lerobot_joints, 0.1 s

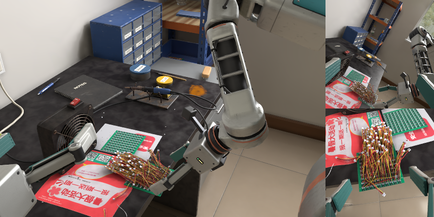R joints 116 -1 -123 127 -162 100 106, 485 -12 35, 66 3 -75, 4 -100 0, 116. L joints 41 59 -13 105 -62 74 -64, 564 255 307, 20 -98 -7, -94 -21 28, 144. Torso joints 191. Camera 220 562 629, 36 -76 -54, -90 -43 1
{"right_j1.pos": 116.3, "right_j2.pos": -0.7, "right_j3.pos": -122.7, "right_j4.pos": 127.2, "right_j5.pos": -162.5, "right_j6.pos": 99.5, "right_j7.pos": 105.8, "right_grip.pos": 80, "left_j1.pos": 40.8, "left_j2.pos": 59.2, "left_j3.pos": -12.7, "left_j4.pos": 104.9, "left_j5.pos": -62.2, "left_j6.pos": 73.8, "left_j7.pos": -64.0, "left_grip.pos": 100, "t1.pos": 190.9}

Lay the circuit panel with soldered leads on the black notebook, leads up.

{"right_j1.pos": 115.9, "right_j2.pos": -0.5, "right_j3.pos": -123.1, "right_j4.pos": 127.0, "right_j5.pos": -162.9, "right_j6.pos": 99.0, "right_j7.pos": 105.9, "right_grip.pos": 80, "left_j1.pos": 40.7, "left_j2.pos": 59.1, "left_j3.pos": -12.7, "left_j4.pos": 104.9, "left_j5.pos": -62.2, "left_j6.pos": 73.7, "left_j7.pos": -64.0, "left_grip.pos": 100, "t1.pos": 191.0}
